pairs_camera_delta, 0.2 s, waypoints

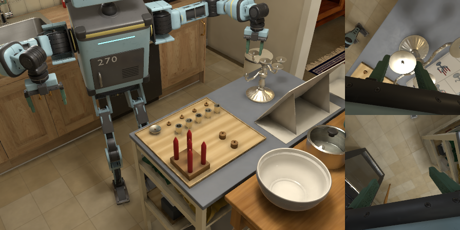R -483 -40 1329, 4 78 63, 93 -26 26, 110. L 415 -322 1730, 3 81 58, 92 21 -34, 54. Base. Camera 1077, -4 -78 -63

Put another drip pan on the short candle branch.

R: position x=+0 y=+0 z=+0 | L: position x=+0 y=+1 z=+1 grip=+16 | base forward=+0 left=+0 turn_left=+0.0
